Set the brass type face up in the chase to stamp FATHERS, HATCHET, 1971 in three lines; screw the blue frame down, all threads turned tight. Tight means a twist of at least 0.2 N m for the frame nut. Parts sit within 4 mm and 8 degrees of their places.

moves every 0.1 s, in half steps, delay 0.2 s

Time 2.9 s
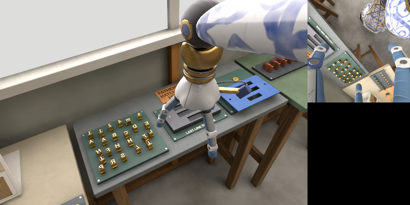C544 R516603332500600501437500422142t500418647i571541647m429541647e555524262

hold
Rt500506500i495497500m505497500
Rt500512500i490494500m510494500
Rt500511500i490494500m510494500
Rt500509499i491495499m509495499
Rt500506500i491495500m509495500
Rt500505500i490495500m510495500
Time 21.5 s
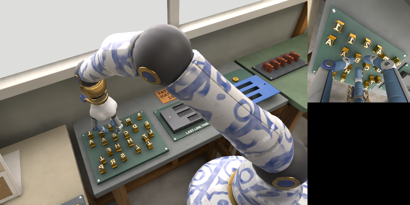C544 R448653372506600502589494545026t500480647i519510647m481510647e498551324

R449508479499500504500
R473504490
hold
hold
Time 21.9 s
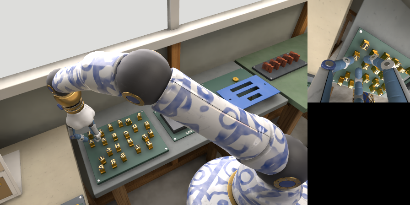C544 R431654366505600502589494545026t500480647i519510647m481510647e490560323

R502500500
hold
R502510498
R502520498500500498500
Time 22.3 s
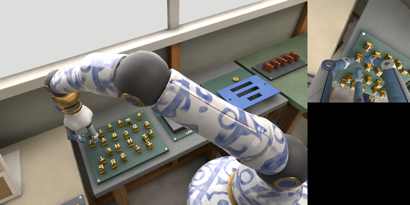C544 R430654366504600502589495545026t500480647i519510647m481510647e490560323

R502526498
R500524500
R500514500
R500504500
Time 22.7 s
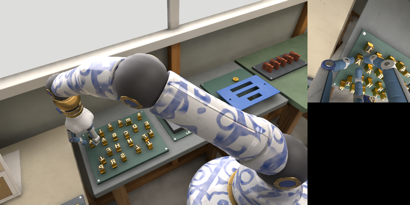C544 R431657365505600502589495545026t500480647i519510647m481510647e489562323

hold
hold
Rt500503500i496498500m503499500
Rt500505500i495497500m505498500
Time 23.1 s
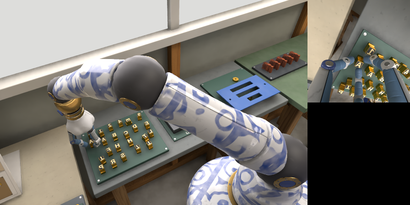C544 R431660365505600502589495545026t500480647i519510647m481510647e488562323

Rt500505500i495497500m505497500
Rt500505500i494497500m505497500
Rt500505500i499500499m501500499
Rt500503498i495498497m505498497
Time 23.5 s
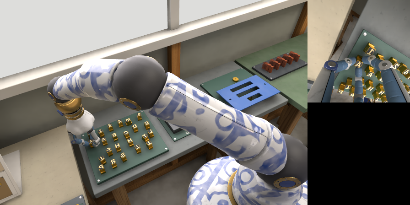C544 R431660365505600502589495545018t500484647i515508648m484508648e489562323

Rt500505497i490495495m510495495
Rt500507496i486492493m514492493
R500496500
R500474500t500508496i487494493
